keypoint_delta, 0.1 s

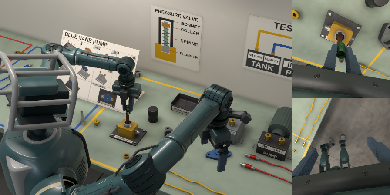R 182 961 966, 0 100 0, 29 0 -96, 110. L -93 1209 1491, 0 100 0, 96 0 -29, 19. Base. Camera 1363, -1 61 79, 100 1 0

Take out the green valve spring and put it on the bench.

R500500500 L533494472482501507518501495 B500500500
